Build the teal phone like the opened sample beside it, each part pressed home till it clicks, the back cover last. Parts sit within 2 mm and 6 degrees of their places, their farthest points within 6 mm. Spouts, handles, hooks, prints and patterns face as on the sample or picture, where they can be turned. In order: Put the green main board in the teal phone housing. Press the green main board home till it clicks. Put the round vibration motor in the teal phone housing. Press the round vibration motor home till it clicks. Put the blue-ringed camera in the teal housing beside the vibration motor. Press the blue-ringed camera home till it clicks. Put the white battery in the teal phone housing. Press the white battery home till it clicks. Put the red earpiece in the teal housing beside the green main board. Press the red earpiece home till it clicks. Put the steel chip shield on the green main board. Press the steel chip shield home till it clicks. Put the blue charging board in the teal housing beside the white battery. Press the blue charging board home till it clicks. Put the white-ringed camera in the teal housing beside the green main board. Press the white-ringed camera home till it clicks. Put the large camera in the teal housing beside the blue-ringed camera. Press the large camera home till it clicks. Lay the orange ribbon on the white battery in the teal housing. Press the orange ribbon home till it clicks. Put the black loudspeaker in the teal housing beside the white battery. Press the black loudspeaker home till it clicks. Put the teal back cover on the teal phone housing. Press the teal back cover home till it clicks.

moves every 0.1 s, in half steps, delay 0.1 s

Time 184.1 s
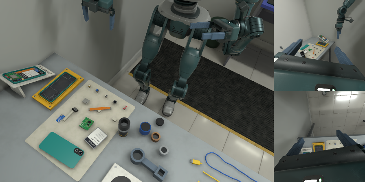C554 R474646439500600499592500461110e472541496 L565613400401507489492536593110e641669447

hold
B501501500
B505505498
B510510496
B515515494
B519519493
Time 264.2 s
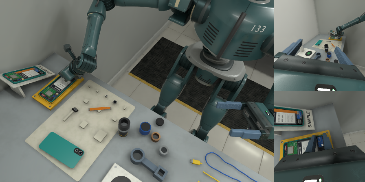C554 R436687402442573537554501584025e480621451 L575625320400507505507536593110e658681354

R500494498
R508494494
R514498490
R512500492
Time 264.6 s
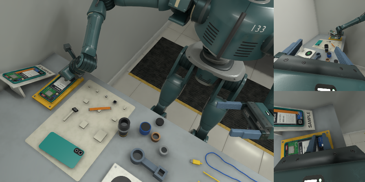C554 R437686402442573537554501584021e480621451 L575625320400507505507536593110e658681354

R504500498
hold
hold
R500500500500500500480
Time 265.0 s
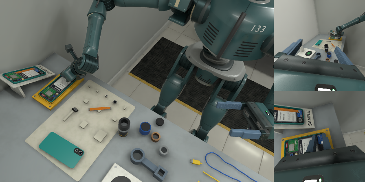C554 R438686401442573537554501584021e480621451 L575625320400507505507536593110e658681354

hold
hold
hold
R500502500
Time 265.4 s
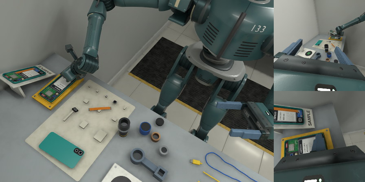C554 R438686401442573537554501584000e480621451 L575625320400507505507536593110e658681354

R500510500
R500520502
R500522502
R500518502
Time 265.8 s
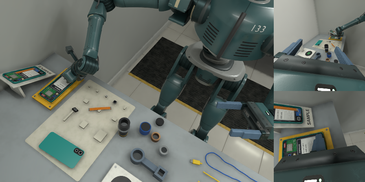C554 R438688401442573537554501584000e480622450 L576625320400507505507536593110e658681354

R500522502
R500526502
hold
R500526504
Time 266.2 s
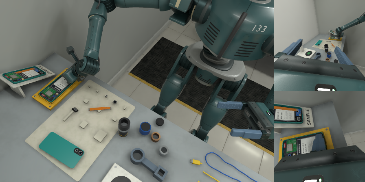C554 R438689401441571537555502584000e480622450 L576625320400506505507536593110e658680354

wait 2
R500516502
R500504500500500494500
R500492500
R500480498
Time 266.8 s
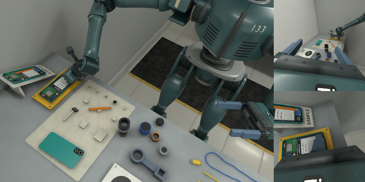C554 R438688401442572537555501584000e480622450 L575625320400507505507536593110e658681354

R506474496500492500500
R516480490500484500519
R524486486498476498500
R532490482498470498500
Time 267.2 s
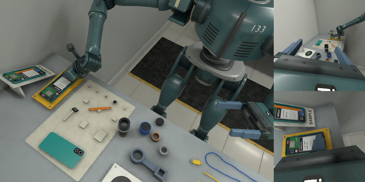C554 R440684400440573533548501588003e480620452 L576625320400507505507536593110e658681354

R536492480500466498500
R538496478500462498500
R540496478500462496500
R540498478500462496500
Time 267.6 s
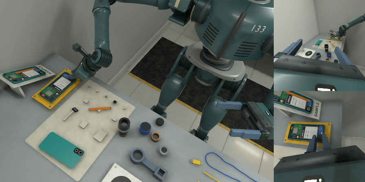C554 R448683395434574516524501597019e481618457 L575625320400507505507536593110e658681354

R540498478500462498500
R540500478500462498500
R540500478500462498500
R540500476498462498500
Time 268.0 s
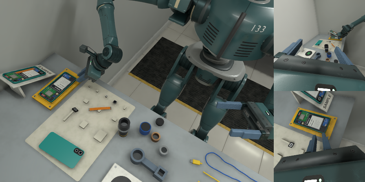C554 R456682391434575498497500600019e482617462 L576625320400507505507536593110e658681354

R540500478500462498500
R540500478500462496500
R540502478500462496500
R540502478500462498500
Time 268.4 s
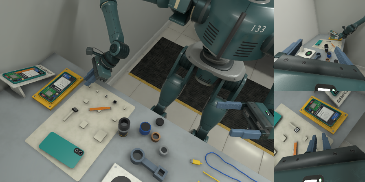C554 R465682386438576480470501595019e483615465 L575625320400507505507536593110e658681354

R542502478502462498500
R542502478502462498500
R542504478500462498500
R540506478500462498500
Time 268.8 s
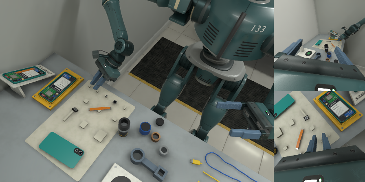C554 R473682381447577465445500583019e484614468 L576625320400507505507536593110e658681354

R540506478502464498500
R540506478502464498500
R536508482502468498500
R528510486500474498500
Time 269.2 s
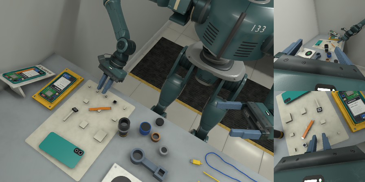C554 R482684376458578453425500566019e485613469 L576625320400507505507536593110e658681354

R520512490500482498500
R512512494500488500500
R506508496
R502502498500498500500
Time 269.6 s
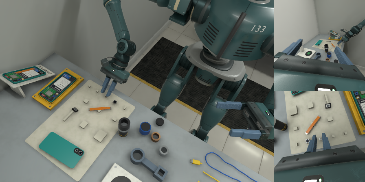C554 R485686375464578449418500557019e485614469 L575625320400507505507536593110e658681354

hold
hold
R500510500500494500500
R500518500500488500500
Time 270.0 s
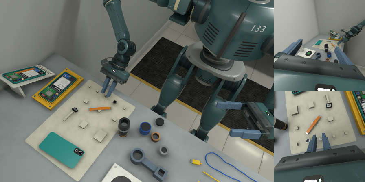C554 R486686374465578448417500556019e485614469 L576625320400507505507536593110e658681354

R500518502
R498512500
R500508500
hold
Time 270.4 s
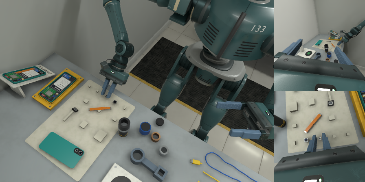C554 R485689374467578447415500552019e485614469 L576625320400507505507536593110e658681354

hold
hold
R500500500500500500489
hold
hold
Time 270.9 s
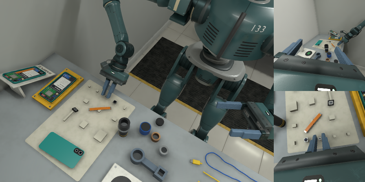C554 R485690374467578447415500552012e485614469 L575625320400507505507536593110e658681354

hold
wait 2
R496488498
R486476498
R464472496
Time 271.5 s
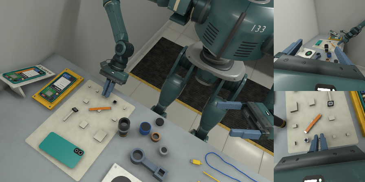C554 R485688374467578447415500552008e485614469 L575625320400507505507536593110e658681354

R440474492
R418478488500502500500
R402482488
R396488488
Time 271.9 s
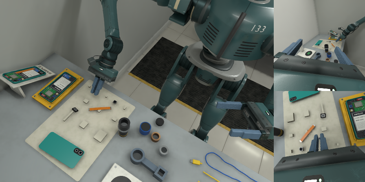C554 R471683373467578447415500553008e485612471 L576625320400507505507536593110e658681354

R394492486
R394496484500502500500
R392500486
R396504488
